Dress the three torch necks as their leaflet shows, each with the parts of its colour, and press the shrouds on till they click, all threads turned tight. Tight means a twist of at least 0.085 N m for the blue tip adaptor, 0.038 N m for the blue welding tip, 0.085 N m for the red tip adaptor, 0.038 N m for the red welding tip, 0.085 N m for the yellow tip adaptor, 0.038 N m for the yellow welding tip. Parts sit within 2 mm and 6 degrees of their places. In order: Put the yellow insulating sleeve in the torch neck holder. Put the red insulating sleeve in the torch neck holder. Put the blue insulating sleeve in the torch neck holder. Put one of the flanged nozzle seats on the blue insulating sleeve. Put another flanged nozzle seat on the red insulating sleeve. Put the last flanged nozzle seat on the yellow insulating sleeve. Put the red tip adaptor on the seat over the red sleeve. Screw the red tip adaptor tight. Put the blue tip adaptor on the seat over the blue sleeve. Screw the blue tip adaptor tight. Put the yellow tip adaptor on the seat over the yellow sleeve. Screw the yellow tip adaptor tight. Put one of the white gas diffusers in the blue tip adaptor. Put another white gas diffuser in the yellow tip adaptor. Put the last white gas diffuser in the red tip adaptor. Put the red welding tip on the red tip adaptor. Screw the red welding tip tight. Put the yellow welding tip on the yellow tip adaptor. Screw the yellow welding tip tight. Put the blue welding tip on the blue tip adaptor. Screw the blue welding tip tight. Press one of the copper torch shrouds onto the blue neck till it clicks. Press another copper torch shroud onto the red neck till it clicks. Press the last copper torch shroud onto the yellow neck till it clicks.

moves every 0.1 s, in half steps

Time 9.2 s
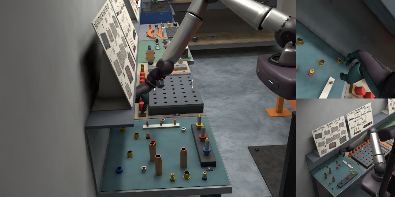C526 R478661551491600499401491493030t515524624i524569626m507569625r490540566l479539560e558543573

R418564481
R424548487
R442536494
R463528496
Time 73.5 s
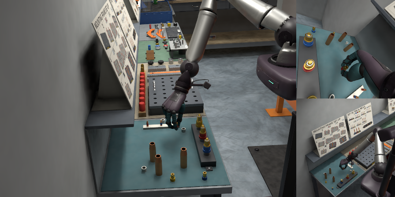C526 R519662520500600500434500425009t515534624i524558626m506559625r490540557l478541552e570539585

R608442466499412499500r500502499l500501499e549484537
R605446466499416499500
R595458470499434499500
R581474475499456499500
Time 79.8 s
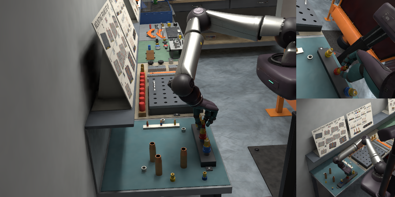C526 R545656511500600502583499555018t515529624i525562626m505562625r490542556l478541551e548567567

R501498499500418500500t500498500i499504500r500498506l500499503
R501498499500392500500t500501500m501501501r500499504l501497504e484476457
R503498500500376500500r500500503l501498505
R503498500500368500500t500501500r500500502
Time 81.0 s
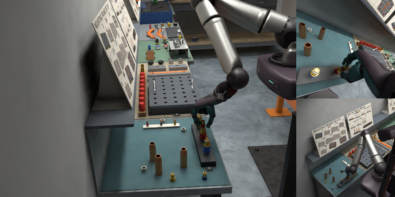C526 R545656511499600500410499543023t515528624i524566626m506565626r490540566l478539560e552544562

R504498502500366500500
R503498503499366501500e587432577
R504498504499366499500
R503498506499366499500e587466583
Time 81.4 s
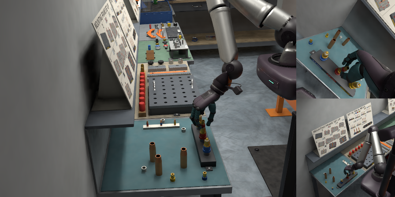C526 R545656511500600499405499467023t515528624i524566626m506565626r490540566l478539560e564533573

R503498506500366500500
R500498506500366500500
R497498508500374500500
R496498510500386500500
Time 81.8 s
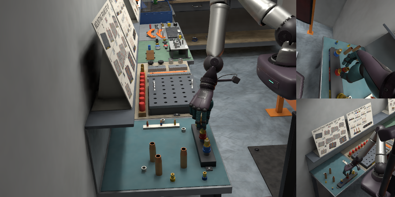C526 R546656510500600500455500410023t515528624i524566626m506565626r490540566l478539560e575533585

R496498507500414500500
R496498504500450500500
hold
hold
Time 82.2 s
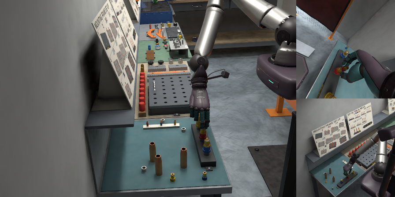C526 R545656512500600500492500400023t515528624i524566626m506565626r490540566l478539560e576541591

hold
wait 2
R501500499
R502500496
hold
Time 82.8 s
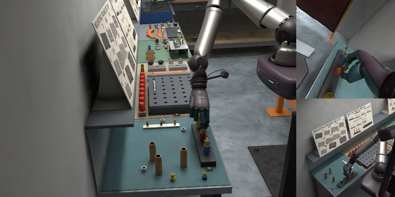C526 R545656511500600500492500400023t515528624i524566626m506565626r490540566l478539560e576541591

hold
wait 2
Rt500505500i500494500m500494500
hold
Rt500505500i500494500m500494500
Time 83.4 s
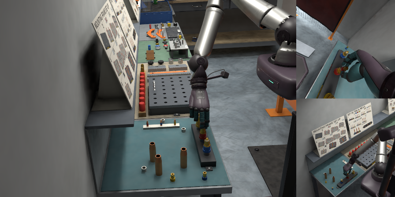C526 R545656511500600500492500400018t515530625i524563626m506563626r490540566l478539560e576541591

Rt500500499i500494500m500494500
Ri500494500m500496500
Ri500493500m500499499
Rt500504499i499498499m500496498
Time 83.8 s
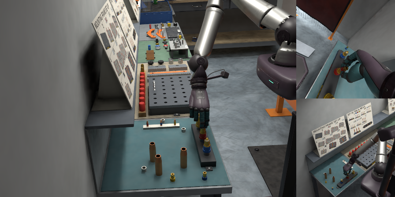C526 R545656511500600500492500400013t515530624i524556626m507558626r490540566l478539560e576541591

Rt501511498i499496498m499494497r500501499l501500498
Rt501514497i498495497m499492497r500500497
Rl501501497
R501498501500516500500r500500497
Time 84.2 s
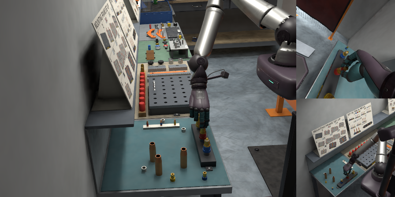C526 R545656511500600500492500400010t515532624i524556626m506558626r490540563l479539558e576541591

R501498501500546500500i499494498r500500497l501500497
R503500500500580500500r500500497l500500498
R504500502500608500500
R504498502499626501500r500500497l500500498e464444421
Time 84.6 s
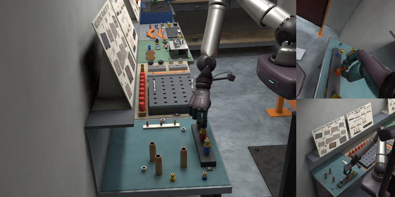C526 R545656511501600500457500410010t515532624i524556625m506558626r490540560l479540555e575534586

R503498503499634501500t501514496i498494498m500492497l500501498
R504500504500636500500t502516495m500491496r500501497l500501498e433498418
R506500503503636500500t503518494i498493497m500490495l500501498e419522417
R507500504504638499500
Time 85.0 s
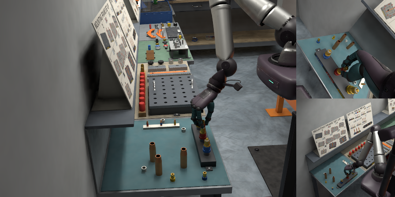C526 R545656511500600498410499457010t514532624i524555626m506558626r490540558l479540553e565531573

R508500503504638499500r499501499l500501499e414560416
R510500502504636499500l500501499e421566420
R510500499501636499500e434572428
R510500499501636499500t501517495r500502499e445570439
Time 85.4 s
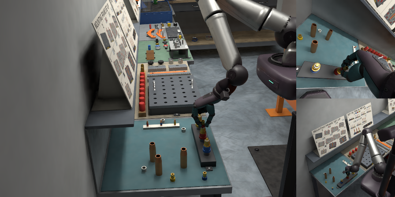C526 R545656511499600499410500543010t516533624i524556625m507558626r490542556l478542551e552541561

R509500497501638499500e456568457
R509500497501638499500e467566471
R507500496500636497500e478562485
R507500496500636497500e484556501
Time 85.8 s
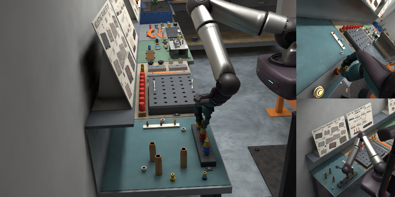C526 R545656511499600500467499594009t516533624i524557626m507558626r490543556l478542551e546552555

R506500494499636499500e491552511
R504500496499638499500e498548524
R504500496499636499500
R503500497499630499500t499515494i498490496
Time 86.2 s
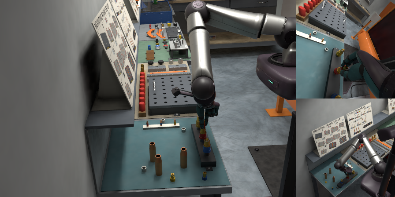C526 R545656511499600501543499590009t516533624i524557626m507558626r490543556l478542551e545559558

R504500499497618500500e518530557
R504500499497590500500
R503500497497554500500
hold
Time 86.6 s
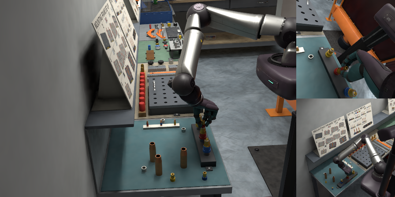C526 R545656512500600501585500553010t515532624i524555625m507557626r490543556l478542551e548563566

Rt501518494i498493497m499491496
hold
hold
R503498500500500500500
hold
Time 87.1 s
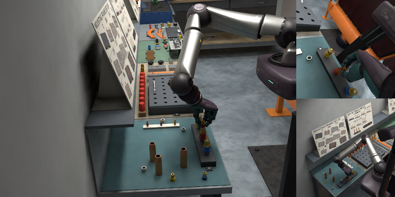C526 R545656512500600501586499550010t515532624i524555625m507557626r490543556l478542551e548563566

hold
hold
R503500497499498501500t500516495i498494498m499492496
R504500496497494500500t500507498i499497499m500496498
R504500496497492500500t500499500i500501500m500501500
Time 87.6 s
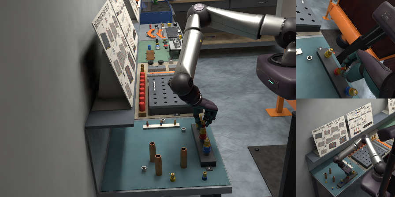C526 R545656511501600501586499552011t515531624i524556625m507557626r490543556l478542551e548563566

R504498496497484500500t500497500i500502500m500503500
R502500496499462501500t500496500i500504500m500505500
R500500497499432501500t499495500i500508500m500508500r500499502l500499501
R500500497499402501500t499497500i500508500r500498506l501498505e484482454
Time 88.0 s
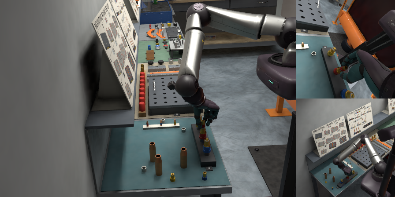C526 R545656511500600500570500571022t515526624i525562625m507564626r490542557l478541551e547562563

R500500497499382501500t499501500i499506500r500499504l500499504
R501498499500372500500t500502500i499502500r500497505l500499503
R501498501500368500500r500498504l501498503e497462465
R503498500501366501500l501498503
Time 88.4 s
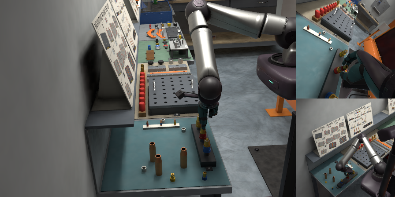C526 R545656511500600500505500600024t515528624i524566625m507566626r490539563l479539556e545557556

R503498500500366500500r500500502e509456492
R503498500501366501500r500500502l500500502
R504498502500366500500r500501502
R506498503500366500500l500501501e533440532
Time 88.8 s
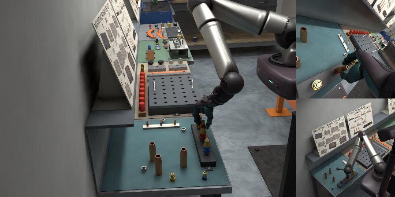C526 R545656511500600500441500580023t515528624i524566625m507566626r490539565l479538559e547549555

R506498503500366500500l500501501
R506498503499366501500
R504498502499366501500e568434574
R503498503499366501500
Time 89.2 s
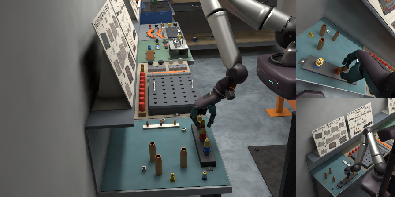C526 R545656510500600500400500506023t515528624i524566625m507566626r490540566l478539560e555538563

R503498503499366501500e586446584
R504498504500366500500
R503498506500366500500
R501500507500366500500
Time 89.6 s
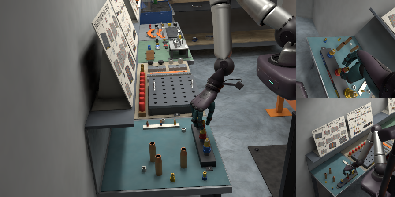C526 R546656510500600500425500434023t515528624i524566625m507566626r490540566l478539560e568530575

R500500508499368499500
R498500510499380499500e540570591
R496500510500398500500e521572568
R496498504500432500500
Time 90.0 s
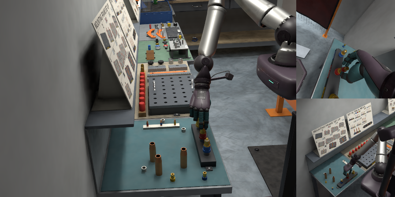C526 R546656511500600500483500401023t515528624i524566625m507566626r490540566l478539560e576538589

hold
hold
hold
hold
Rt500505500i500496500m500494499
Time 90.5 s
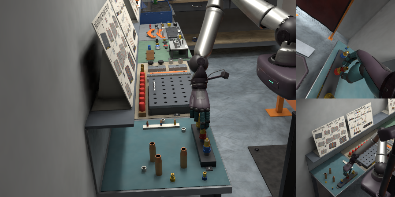C526 R545656511500600500492500400023t515528624i524566625m507566626r490540566l478539560e576541591

hold
Ri500496500m500494500
Rt500499500i500496500m500495500
Ri500496500m500495500
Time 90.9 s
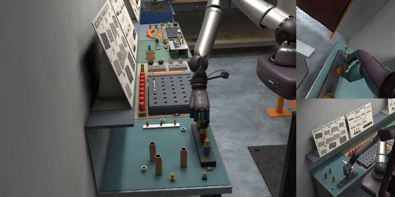C526 R545656511500600500492500400015t515531625i524562625m507560625r490540566l478539560e576541591

Ri500496500m499500500
Ri500495500
Ri500495500
Ri500495500
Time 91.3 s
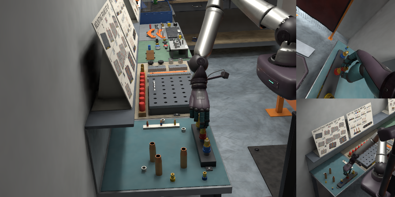C526 R545656511500600500492500400014t515529624i524557626m506560626r490540566l478539560e576541591

Rt500505499i499498499m500497499
Rt500509498i499497498m500495498r500500497l501500497
hold
R501500501500504500500t500509498i499496498m500495498r500500497
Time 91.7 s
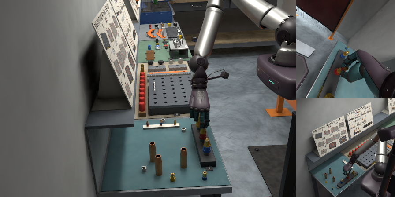C526 R545656511500600500492500400011t515531624i524556625m506558625r490540564l479539557e576541591

R501498501500530500500t500510497i499495498m500495498r500500497l501500497
R501498501500562500500t501511497i499494498m500494498r500500497
R501498501500596500500
R501500501499618501500r500500497l500500498
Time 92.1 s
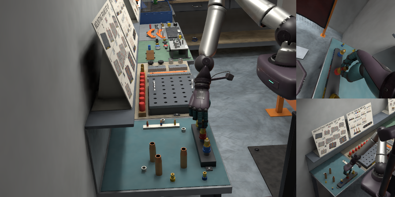C526 R545656511501600500465500406010t515532624i524556625m506558625r490540561l479539555e575536587

R501498501499630501500t501512497m500493497l500500498e453452413
R503498503500636500500t501514496i498494498r500501497
R504500504503636500500t502516495i498494498m499492496l500501498e426508411
R506500503503636500500t502517494
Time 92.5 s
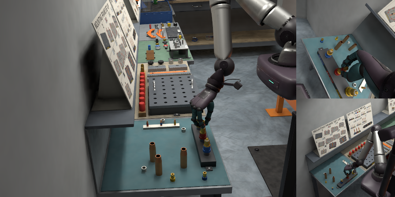C526 R545656511501600498414500448010t515532624i524555625m507558625r490540558l479539553e566530573

R507500504503636500500r499501499
R507500504503636500500t502516495i498493497l500501499e420562416
R507500502504636499500e428568425
R507500502504636499500t501515495i498492497m500491496r500501499
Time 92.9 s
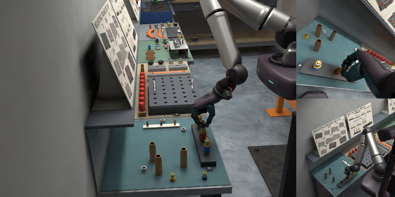C526 R545656511499600498406500534009t516533624i523556625m505558625r490541557l478541551e553539561

R508500500503636497500
R508500500501636499500e464564465
R508500500500636497500
R507500499500636497500
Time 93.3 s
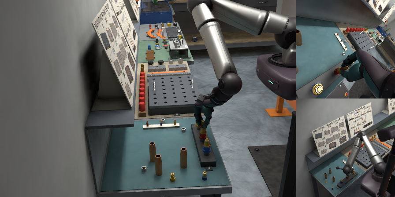C526 R545656511499600500458500591009t516533624i524557626m505558625r490542556l478541551e546550554

R507500499500636497500t499514496r500501499l500501500e488552511
R506500497499636499500
R506500497499636499500
R506500497499634499500e509540550
